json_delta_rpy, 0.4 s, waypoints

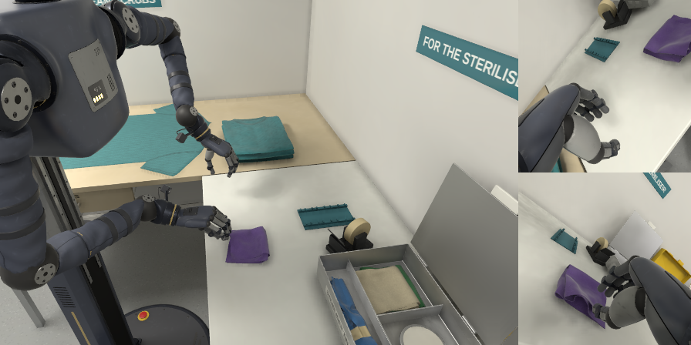R 332 54 914, 53 3 -84, 84 7 54, 18, tips 15 30 124, 21 64 125, 4 63 125, -13 64 122, -28 65 110. L 294 309 953, 0 0 -100, -99 16 0, 45, tips 15 -17 124, 21 -77 125, 4 -76 125, -12 -77 121, -28 -80 109. Base. Camera 496 -663 1611, -6 83 -56, 100 6 -1

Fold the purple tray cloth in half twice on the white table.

{"right": {"position": {"x": 1.3, "y": -2.7, "z": 13.0}, "rotation": {"roll": 0.0, "pitch": 4.2, "yaw": 0.7}, "thumb": {"thumb_x": -0.1, "thumb_y": -0.2, "thumb_z": 0.0}, "index": {"index_x": 0.0, "index_y": 0.1, "index_z": 0.0}, "middle": {"middle_x": 0.0, "middle_y": -0.2, "middle_z": 0.0}, "ring": {"ring_x": -0.1, "ring_y": -0.8, "ring_z": 0.0}, "little": {"little_x": 0.0, "little_y": 0.1, "little_z": 0.0}}, "left": {"position": {"x": 0.0, "y": -0.2, "z": -0.1}, "grip": 0.46, "thumb": {"thumb_x": 0.1, "thumb_y": -0.6, "thumb_z": 0.0}, "index": {"index_x": 0.0, "index_y": 0.4, "index_z": 0.0}, "middle": {"middle_x": 0.0, "middle_y": 0.4, "middle_z": 0.0}, "ring": {"ring_x": 0.1, "ring_y": 1.0, "ring_z": -0.1}, "little": {"little_x": 0.0, "little_y": -0.2, "little_z": 0.0}}, "base": {"forward": 0.3, "left": 0.0, "turn_left": 0.0}}
